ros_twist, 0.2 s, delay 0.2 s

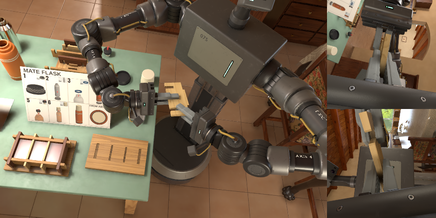R 391 25 551, -75 66 4, 15 23 -96, 7. L 419 69 566, -9 -97 -24, -15 -23 96, 8. Camera 836 235 1286, -45 -24 -86, -67 73 14

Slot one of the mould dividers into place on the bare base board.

right_twist: {linear: {x: 0.000, y: 0.000, z: 0.000}, angular: {x: 0.00, y: 0.00, z: 0.00}}
right_gripper: {position: 0.000}
left_twist: {linear: {x: 0.000, y: 0.000, z: 0.000}, angular: {x: 0.00, y: 0.00, z: 0.00}}
left_gripper: {position: 0.032}
